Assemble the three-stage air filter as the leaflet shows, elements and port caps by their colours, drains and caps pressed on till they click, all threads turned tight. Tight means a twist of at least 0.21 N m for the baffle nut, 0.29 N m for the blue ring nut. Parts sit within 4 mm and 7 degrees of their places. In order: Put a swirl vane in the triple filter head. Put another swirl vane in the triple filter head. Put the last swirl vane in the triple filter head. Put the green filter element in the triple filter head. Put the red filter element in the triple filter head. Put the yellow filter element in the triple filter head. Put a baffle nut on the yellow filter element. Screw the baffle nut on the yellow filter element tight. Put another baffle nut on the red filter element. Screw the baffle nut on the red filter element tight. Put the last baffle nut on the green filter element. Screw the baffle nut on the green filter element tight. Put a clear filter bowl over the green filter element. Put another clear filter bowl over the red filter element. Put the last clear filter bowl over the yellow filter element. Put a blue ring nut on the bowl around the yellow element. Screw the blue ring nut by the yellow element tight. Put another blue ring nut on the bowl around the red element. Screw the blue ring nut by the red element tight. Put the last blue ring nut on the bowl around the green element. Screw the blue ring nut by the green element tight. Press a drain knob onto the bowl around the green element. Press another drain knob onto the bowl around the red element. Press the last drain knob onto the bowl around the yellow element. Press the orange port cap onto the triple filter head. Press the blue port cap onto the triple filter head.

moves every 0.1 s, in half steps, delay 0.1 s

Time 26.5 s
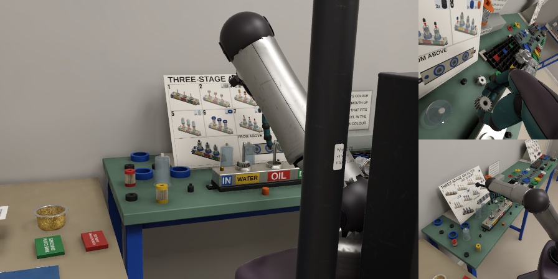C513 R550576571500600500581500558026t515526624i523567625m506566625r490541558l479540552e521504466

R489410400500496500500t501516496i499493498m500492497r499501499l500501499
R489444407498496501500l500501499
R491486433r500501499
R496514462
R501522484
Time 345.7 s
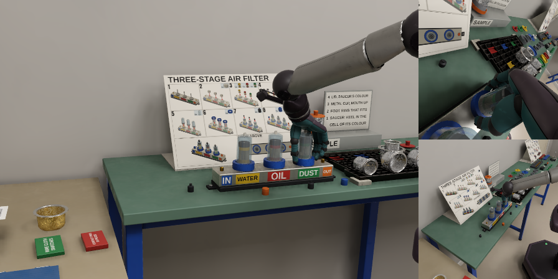C513 R568588562499600500573500568049t517514624i521578626m504579625r487571622l472573609e607504481

R505500496499528498500
R505500496499530498500
R505500496499530498500
R505500496499528498500
R506500498499528498500
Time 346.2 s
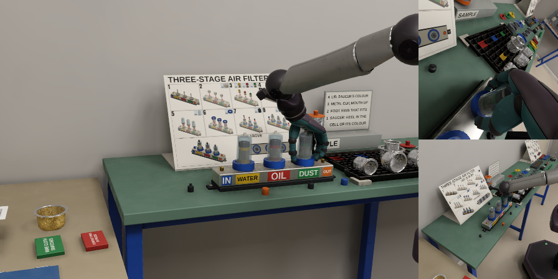C513 R569588563500600500585500552050t516514624i521578626m504579625r488571622l472573609e602507483

R505500496500528500500
R505500496500530500500
R506500495499530498500
R506500495499530498500
R506500495499530498500
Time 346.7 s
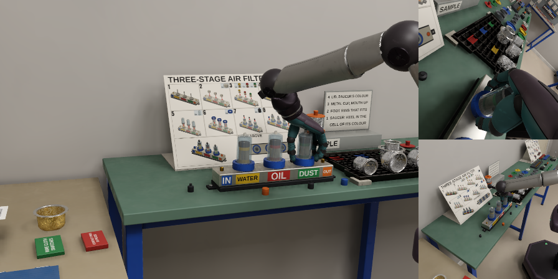C513 R569588563500600500594500535050t514514624i522577625m504579625r488572622l472573609e599511486

R506498495499526498500
R505498494499522498500
R505500494499516498500t506541488r500496499
R505500494499514498500
R505500494500512500500
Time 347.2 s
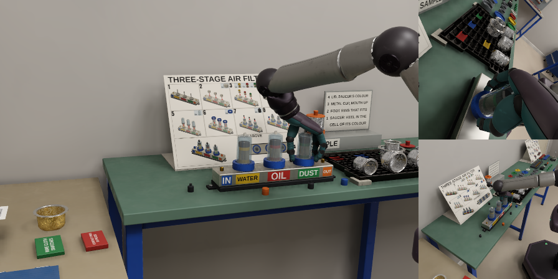C513 R569588563500600501598500522049t511514624i522577625m504579625r488573622l472573609e597513488

R505498494500512500500t508541488
R505498494497512500500
R506500495497512500500t510541488
R505500496499512498500
R505498496500512500500
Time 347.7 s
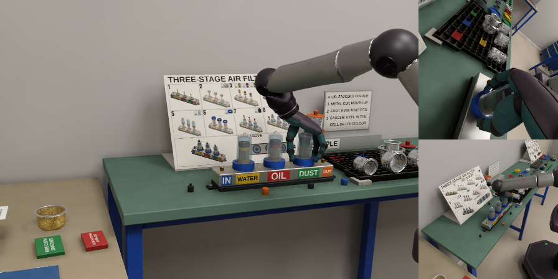C513 R569588563500600500599500515049t512513624i523577625m505579625r488572621l472573609e596514489

R502498499500500500500
Rt511541488
R503498498
hold
hold
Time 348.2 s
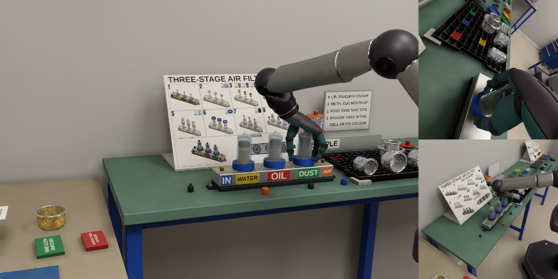C513 R569588563500600500599500515048t519514624i522576625m504579625r487572621l472573609e596514489

R503498498500498500500t502535491i498479495m500486497
R503498498500496500500t501517498i498491499m500494499r500498500
R502498496500496500500t500499500i500501500m500501500r500501500
Rt500498500i500503500m500503500r500503500l500503500
Rt500496500i500505500m500505500r500505500l500505500
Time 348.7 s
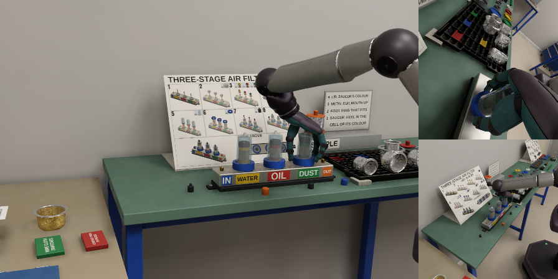C513 R569588563500600501598500517053t519512625i522578626m504581625r487573622l472574609e597513489

Rt499490499i500511500m500511500r500514500l500516500
Rt497492500i499510500m500508500r500513500l500513500
Rt497496500i499505500m500502500
Rt497502500i499499500
hold
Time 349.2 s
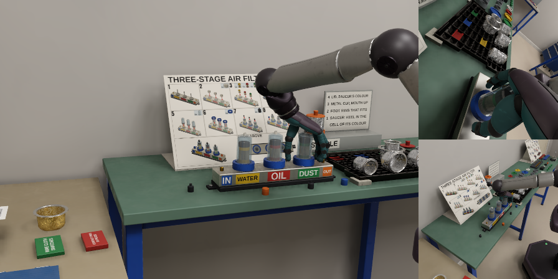C513 R569588563500600500598500517068t516504624i521588626m504588626r487587622l472589609e596514489

R503490500
R503474500
R503446500
R503414500
R504390499
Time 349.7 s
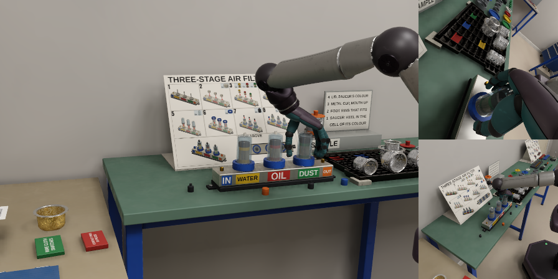C513 R569582563500600501598500518065t515506624i521586626m504587626r487587622l472589609e598512489

R503378498
R503386498
R503408498
R504438499
R503466500
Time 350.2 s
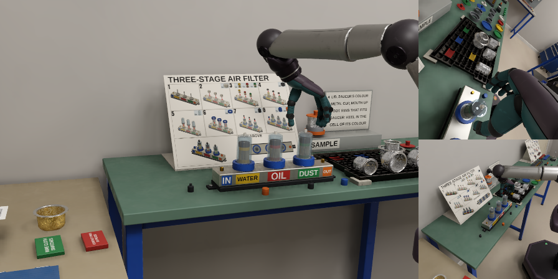C513 R569561563500600501598500517065t515506624i521586626m504587626r487587622l472589609e602509489

hold
R502494499
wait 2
Ri500501500
Rt500496501i500506501m500503500r500493499l500499500
Rt500489500i501512500m501509500r501473490l502482501
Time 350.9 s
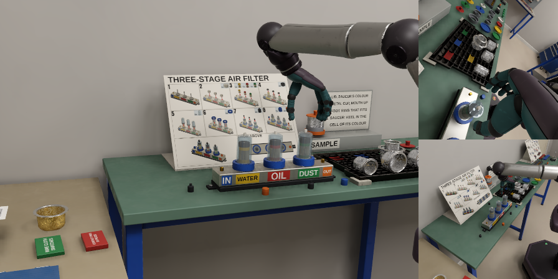C513 R569560563500600500598500517067t515506624i521588626m504587626r487586621l472588609e602509489

Rt500484499i502516499m502516500r502455466l506457488
Rt500486498i502510499m502516500r503462450l507453466
Ri502508498r502481456l504469454
Rt500496499i501503499l501492463
Rr500500493
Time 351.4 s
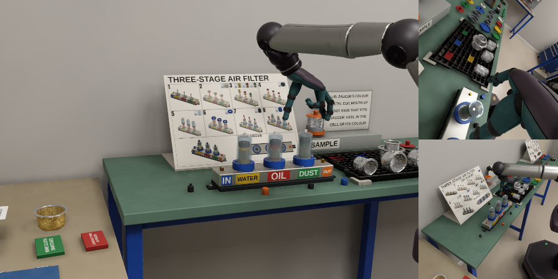C513 R569560563500600500598500517096t515489623i524604625m506605626r490541568l479538566e602509490

Rr500500498l500501494
hold
Rl501500499
R504496495500498500500t500508502i500494501m500496500
R505488481500494500500i500494501
R507490459500486500500t500516501i500489500m500489499l500500499
R510510424500476500500t500513500m500489500
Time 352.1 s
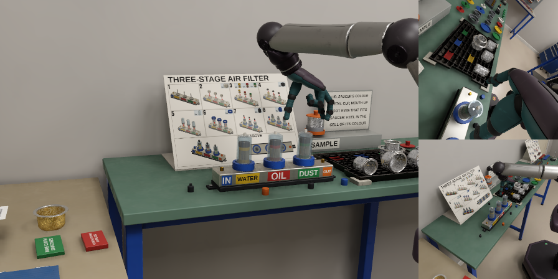C513 R569559561500600500598500519090t515494624i523596627m506602626r490540566l479539560e603507487

R511546406500472500500t500510500m500488500
R511594406500476500500t500511500i500493499m500488500
R508628425499484498500t500513500i500488500m500488500
R507646454t500512500i500487500m501488500
R506638475t500510500i500488500m501488500
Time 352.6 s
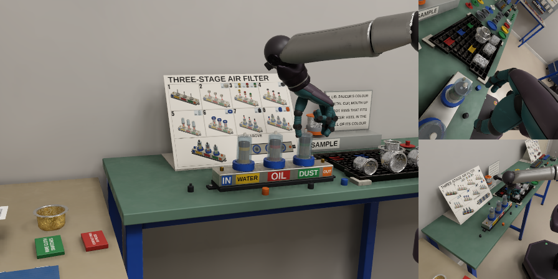C513 R570573546500600500594500534054t515514625i524584625m506583625r490540566l479539559e609502476

R506610488t500509500i500488500m500488500
R505576494t500500499i500499500m500499500
R505542496t501512497i499493499m499494498r500500498l500500499
Rt500501500i500498500m500498500r500499500l501500500
Rt501514497i499490498m500491498r500500499l500500499
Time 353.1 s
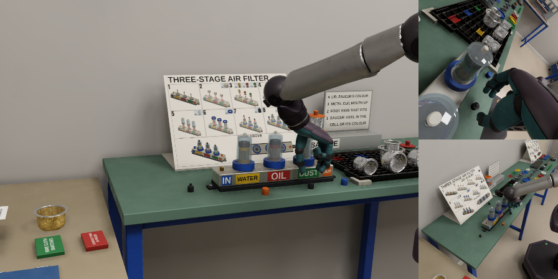C513 R571592543501600500594499534031t515525623i523572625m506572625r490540565l479539559e605505476

Rt499497501i501499500m500500501r500500501l500500501
Rt500507499i500496499m500497499l500500499
Rt499495502i501501501m500501501l500500501
R502502499t500501500m500498500l501500500
R503512500t500497501i500502501m500501501l500500501
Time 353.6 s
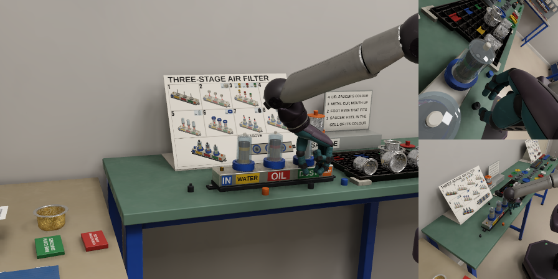C513 R571592543501600500594500534024t515529624i524567625m506567625r490540566l479539559e605506476

R501524502t501505499i500498500m500497500r500500499l500500499
R501534502t500499500i500499500m500500501r499500500l500500501
R500538500t500505499i500497499m500497499r500500499l500500499
R502536499t500499501i499500500m500499500r500500501l500500501
R503526498t500504500i500498500m500497499r500500499l500500499
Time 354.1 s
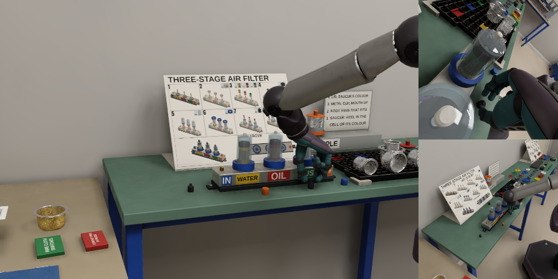C513 R570599544501600500594499534019t515531623i524566625m506565625r490540565l478539559e602508476

R503516498501502502500t500501501i500497501m500496501r500500501l501500500
R502506499501504502500t500503500
R502502499500506500500t500503500i500496500m500496500
R503498500500506500500t500504500i500494500m500495500
Ri500494500m500495500
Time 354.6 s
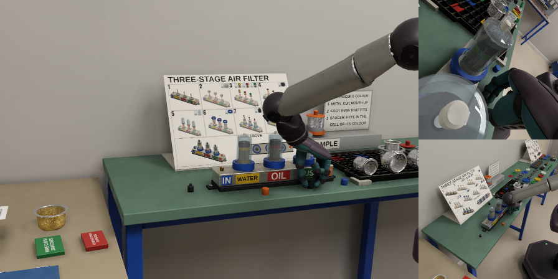C513 R570601544500600500595500532011t515534624i524561626m506560625r490540566l479539559e601509477

Rt500498500i500494500m501500500
Rt500505499i500498499m500498499r500500499
R502500499t501512496i499496498m500496497r500500497l500500498
Rt501516495m499494497
Rt501512496r500500497l501500497
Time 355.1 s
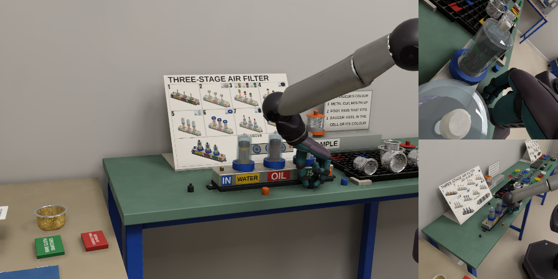C513 R570601544500600500595500531008t515536624i524559626m506558625r490540564l479539558e601509477

R502492499t501512497i499493498m500494498r500500497
R502476499r500500497l501501498
R502450499t501512496r500500497l500500498
R504414499m499493497r500500497l500500498
R504382499t501513495i498493497l500500498
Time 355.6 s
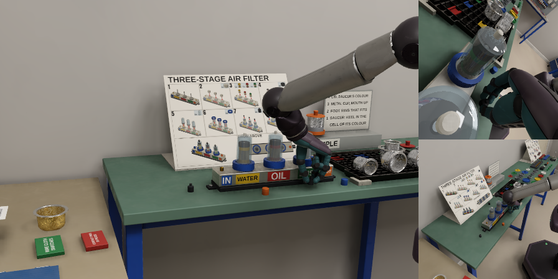C513 R570594544500600500595500531008t515536624i524559626m507558625r490540560l479540554e603507477

R504356499r500501497l500501498
R502342506t502515495i498492497m500493497l500501498
R500340520t502516494i498491497m500492496
R500358536500490500500r499501499l500501499
R500400548500466500500l500501499
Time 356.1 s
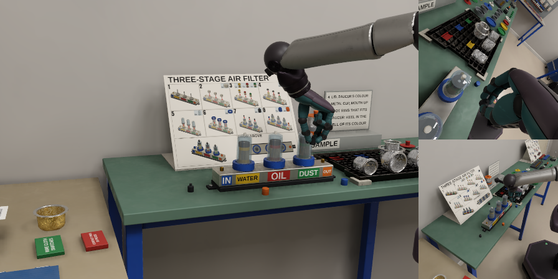C513 R570565546500600500595500532007t515536624i524559625m506558625r490541557l479541552e611501477

R498446557500442500500r500501499
R497484568500432500500
R495506569500434500500
R497518555500450500500m500493497r499502499
R497518535502466499500
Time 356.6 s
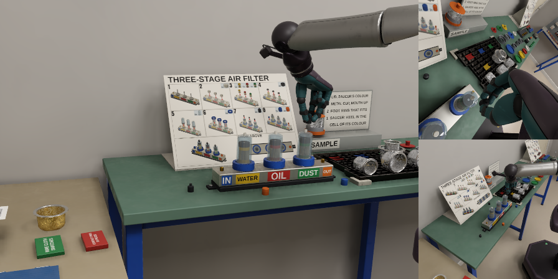C513 R569560559500600499575500566007t515536624i524559625m506558625r490542556l478542551e616498480

hold
hold
R503502500501496502500
hold
hold
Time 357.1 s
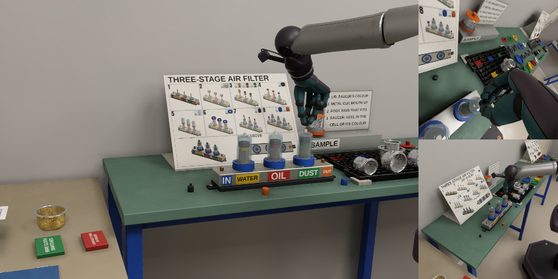C513 R569562561500600500569500572007t515536624i524559625m507558625r489543556l478542551e617498480

hold
R504506502t502519493i498489496m499491496
R504514502t503525489i497486494m499488494
R506520501t503526489i497485494
R504522499m499487494
R504522499
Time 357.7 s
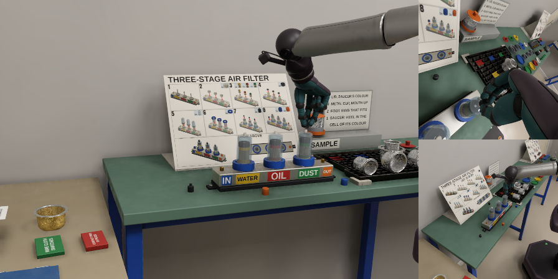C513 R569564561500600500569500572006t515537624i524559625m506558625r489543556l478542551e617498480

R503522500
R503520500
R503522500
R502526499
R502530499
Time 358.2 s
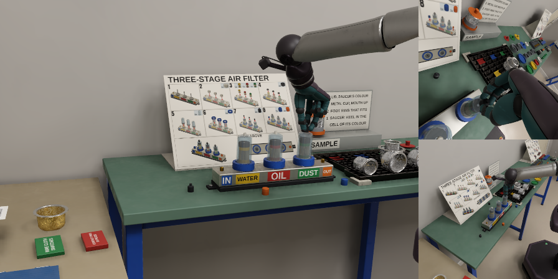C513 R569567561500600501569500572005t515537624i524558625m505556624r489543556l478542551e616498480

R502530499
R502526499
R502516499
R502506499
R503496500
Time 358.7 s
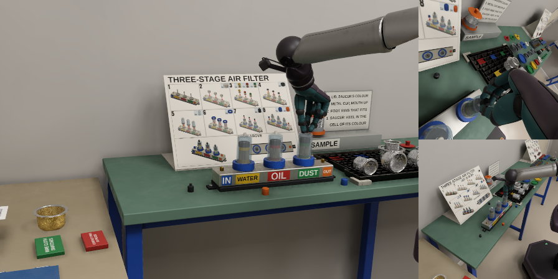C513 R569567561500600501569499572005t515537624i524558625m505555624r489543556l478542551e616498480

R503488500
hold
R503490500
hold
hold
R503498498
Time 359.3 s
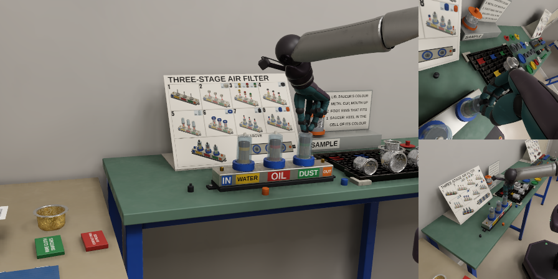C513 R569567561500600500569500572005t515536624i524558625m505556625r489543556l478542551e616498480

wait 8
R503494500500498500500t501514495i498493498m500494497
R503492500500494500500t500499500i500499500m500499500
Rt500498500i500502500m500502500
Rt500496500i500504500m500504500
Rt500493500i500508500m500509500r500499502l500499502
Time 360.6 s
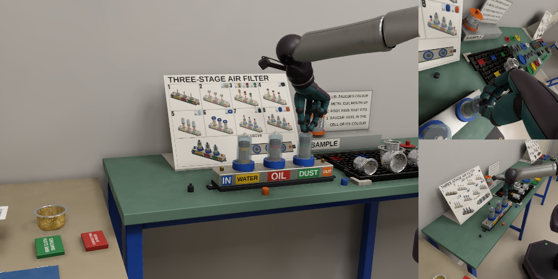C513 R569566561500600500568500574010t515534624i524560626m505557625r489543556l478542551e617498480

Rt500492500i500508500m501510500r501496503l500499504
Rt500495500i500504500m501507500r500499505l500499503
Rm501502500r500499503l501499505
R504496499r500501505
R504482499r500499505l501499504
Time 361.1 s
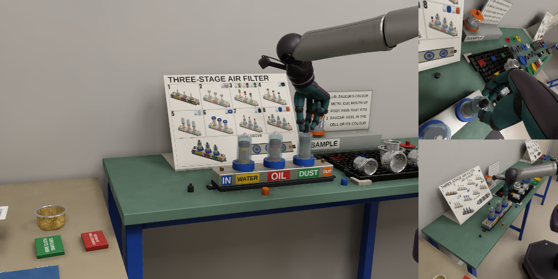C513 R569566561500600500567500574025t515527624i524567625m506567625r490541561l478540556e617498480

R501472504r500499505
R489482531500506500500m500501500r500500502
R478506563500512500500r500500501l500500501
R464540591500516500500
R459568607498516501500t500499500i499501500
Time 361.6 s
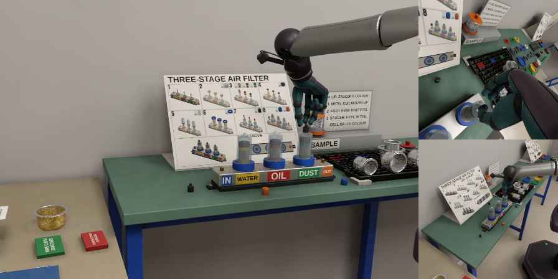C513 R567564567500600500570499571025t515527624i524567625m506567625r490540566l479539559e610502485

R457588611498516501500
R460598609501516502500m500501500
R465600595501514502500
R473598576501514502500
R484582551
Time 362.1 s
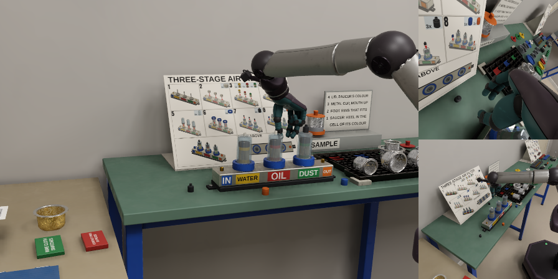C513 R558582588501600500578500563027t515526624i523568625m506568625r490540566l478539560e594520503

R491564527
R496538511
hold
R503506500
hold
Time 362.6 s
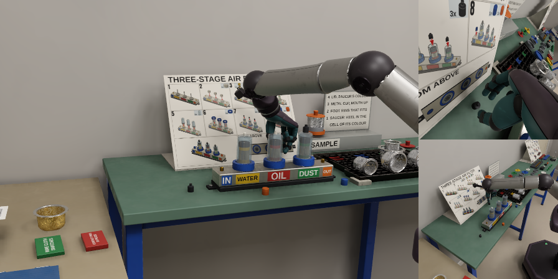C513 R556592593500600500580500561027t515526624i523568625m506568625r490540566l478539560e591526506

hold
hold
R503508500t500501500i500499500
R503520500t500505499i500497499m500498499r500500499l501500499
R503534500t500503500i500497500m500497500r500500501l501500500
R503540500t500505499i500498499r500500499
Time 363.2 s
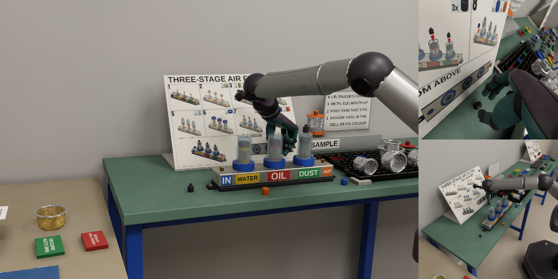C513 R556595593500600500579500561022t515529624i523565625m506567625r490540565l479539559e591526506

R503536498t500500501i500499501r500500501
R503530498t500504499i500498499r500500499
R503518498500502500500t500502500i500497500m500496500r500500501
R503508500500504500500t500504500i500495500m500495500
R503500500500506500500i501497501
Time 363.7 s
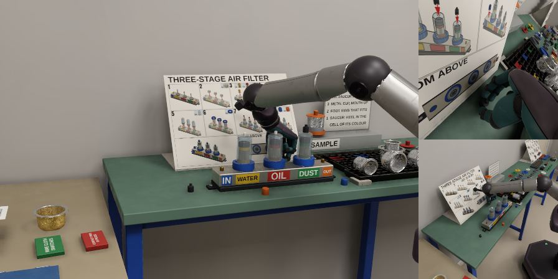C513 R556601593500600500580500560015t515532624i523562625m506562625r490540566l479539559e590528507

R503498500500506500500i500496500m500495500
R503498500500506500500t500503500i500495500m500495500
Rt500499500i500494500
Rt500501500i500499500m500499500
Rt501508497i499498498m500497498r500500499l500500499
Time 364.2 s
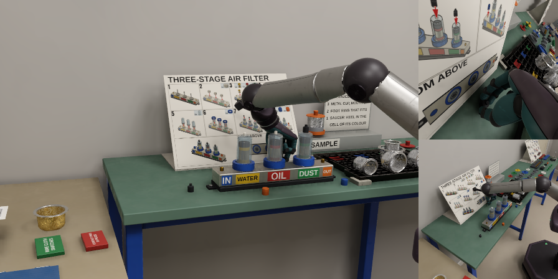C513 R556601593500600500582500557010t515532625i524557626m506558626r490540566l479539560e589529508

Rt501516495i499496498m500495497r500500497l500500497
Rt502519493i499493497m500493496
R503496498t501516494r500500497
R502482496t501515495i498491497m500492496r500500497l501500498
R502464493501498502500l501501498
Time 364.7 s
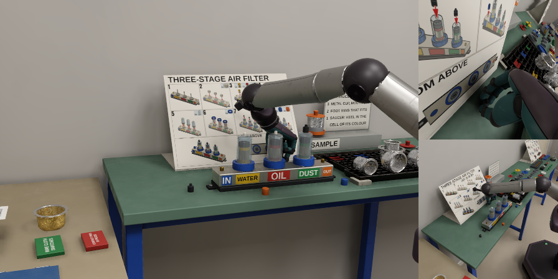C513 R556600593501600500582500557007t516536623i524558625m506558625r490540563l479539556e589529508

R498438481501488502500r500500497l501501498
R495414464500478500500i498492497r500500497l500500498
R489396437500466500500
R485386415500460500500r500501497l500500498
R481384401500456500500
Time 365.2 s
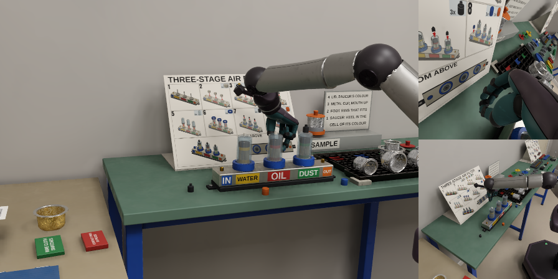C513 R554584585500600500572500569007t516535624i524558625m506558625r490540559l479540553e595518498

R480386392500456500500
R479392388500456500500r499501499l500501499
R479398385500454500500
R481418393500452500500
R483442407499450498500r500501499l500501499
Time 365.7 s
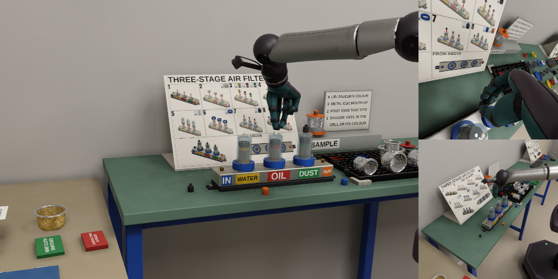C513 R549563563500600500547500588007t516535624i524558625m506558625r490541557l478541552e609503483

R489476433499462498500
R494504456
R497514477
hold
hold
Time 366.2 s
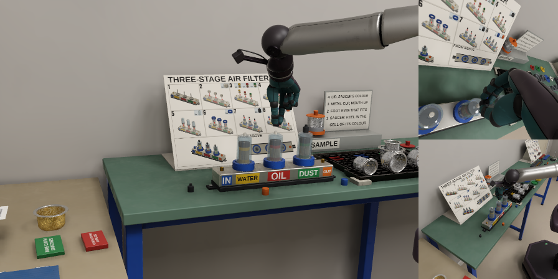C513 R547562554501600500532500595007t516535624i524558625m506558625r490542556l478542551e615499479

hold
hold
R504506499t501518493i498490496m499491496r500501500
R506514501t502525490i497487495m499488495
R504520502t503526489m499488494
R504520502
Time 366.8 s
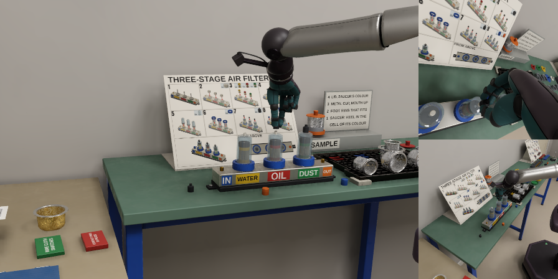C513 R548564554501600500532500595006t515536624i523558625m506557625r490543556l478542551e615499479

R503520500i498486494m499488494
R504522499
R503522498
R504522499
R503526500
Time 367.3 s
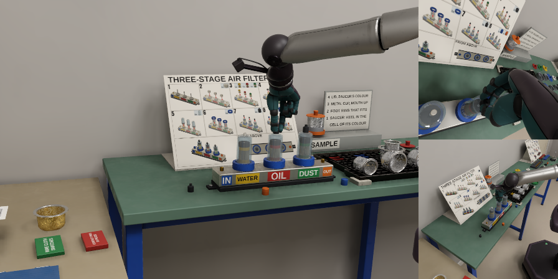C513 R548567554500600500532500595005t515537623i525557625m505556624r490543556l478542551e614499479

R503530500
R504530499
R503526500
R503518500
R503508500
R503498500
